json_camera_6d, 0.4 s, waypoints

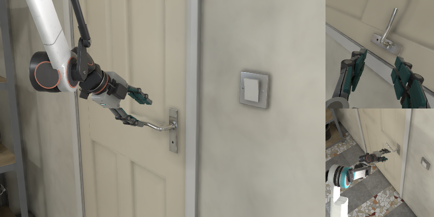R -72 7 1096, 56 44 70, 33 -90 30, 60. Camera 1380, -1 -97 -24
{"arm": {"position": [-0.072, 0.007, 1.096], "rotation": [-0.758, -0.055, 0.650, 0.326, -0.895, 0.304], "gripper": 0.060}}

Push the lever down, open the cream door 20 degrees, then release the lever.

{"arm": {"position": [-0.102, 0.024, 1.203], "rotation": [-0.693, -0.172, 0.700, 0.410, -0.893, 0.186], "gripper": 0.057}}
